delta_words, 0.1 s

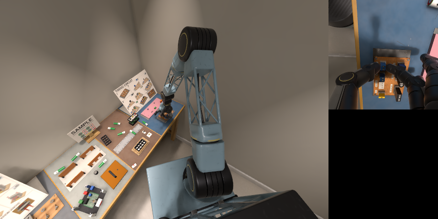R 11 875 648, -4 100 2, -84 -5 54, 11, tips 0 -19 175, 30 95 177, 0 16 177, -30 95 176. Base. Camera 924, 0 77 64, 100 0 0

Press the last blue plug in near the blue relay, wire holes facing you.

R left 5 up 23 away 6 tipaway 0 close 1t500500499i500500500m500499499r500500500 B500500500
